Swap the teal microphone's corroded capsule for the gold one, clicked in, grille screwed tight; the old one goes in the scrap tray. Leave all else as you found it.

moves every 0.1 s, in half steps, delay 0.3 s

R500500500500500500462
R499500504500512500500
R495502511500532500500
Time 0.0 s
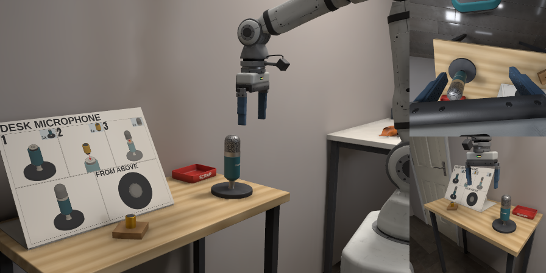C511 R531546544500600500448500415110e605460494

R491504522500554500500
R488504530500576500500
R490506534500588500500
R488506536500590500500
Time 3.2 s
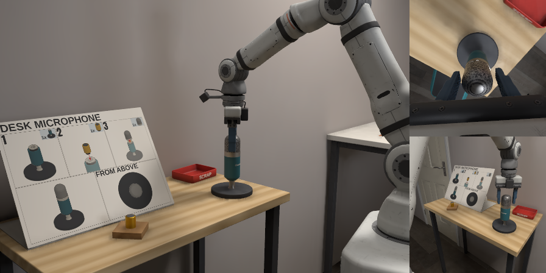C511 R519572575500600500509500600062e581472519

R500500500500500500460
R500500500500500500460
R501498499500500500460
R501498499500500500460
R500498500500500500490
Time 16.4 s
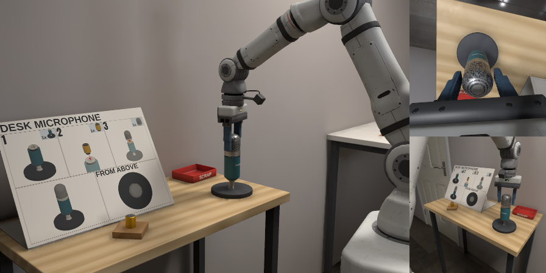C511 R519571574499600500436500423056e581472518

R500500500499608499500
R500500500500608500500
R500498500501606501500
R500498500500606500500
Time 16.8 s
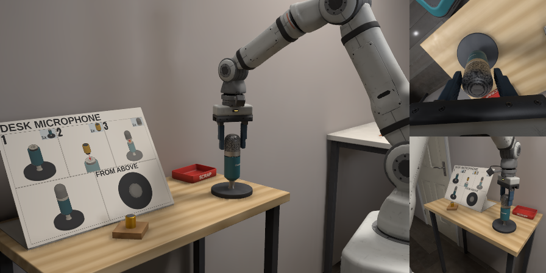C511 R519571574500600500401500483056e581472518

R500500500500608500500
R500500500500604500500
R501498499500584500500
R500498500500560500500
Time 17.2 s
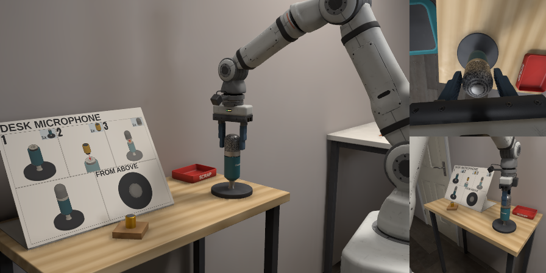C511 R519571574500600500420500560056e581472518

R500500500500534500500
hold
hold
R500500500500498500460
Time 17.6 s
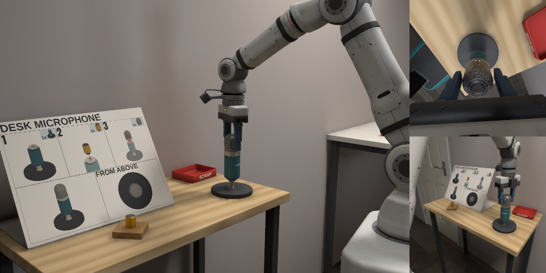C511 R519571574500600500464500593056e581472518

R500500500500500500460
R500500500500500500460
R500500500500500500460
R500500500500492500490
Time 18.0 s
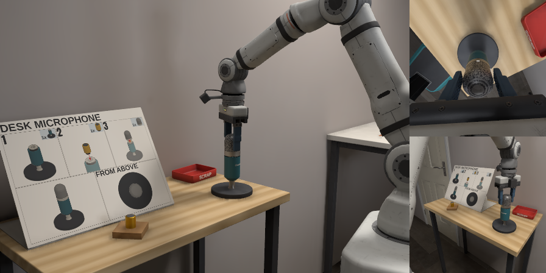C511 R519571574500600500466500594048e581472518

R500500500500454500490
R500498500500414500490
R500498500500396500500
R500498500500394500500
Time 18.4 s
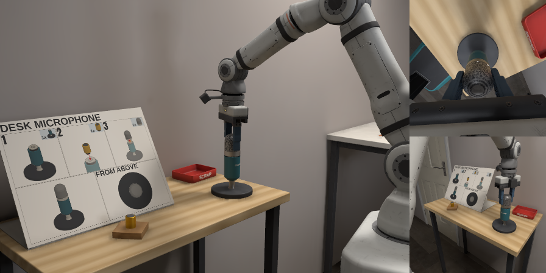C511 R519571574500600500453500588047e581472518

R500498500500394500500
R500498500500392500500
R500498500500392500500
R500498500499392501500
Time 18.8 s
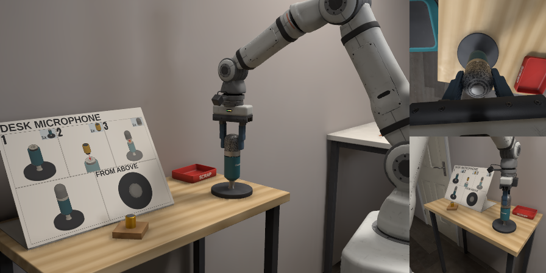C511 R519571574500600500404500528047e581472518

R500498500499392501500
R499498501500392500500
R499498501499394501500
R499498501499394501500
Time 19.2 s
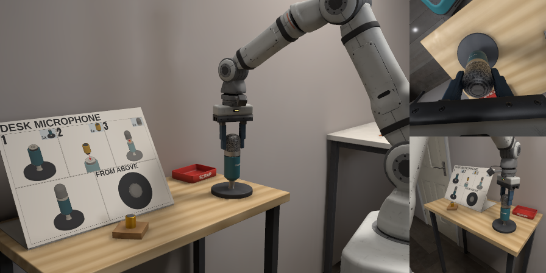C511 R519571574500600500414500450047e581472518

R499498499499392501500
R499498499499392501500
R499498499499392501500
R499498499499392501500
